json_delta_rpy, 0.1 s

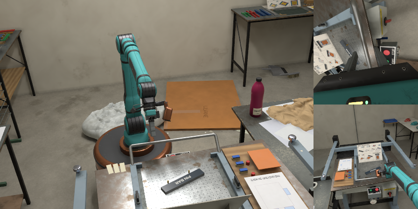R 634 -298 124, 45 -29 -85, -71 45 -53, 50. Base. Camera 1736 -1172 1090, -67 55 -49, 66 75 -6

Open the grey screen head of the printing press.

{"arm": {"position": {"x": 5.5, "y": -4.2, "z": -11.0}}}
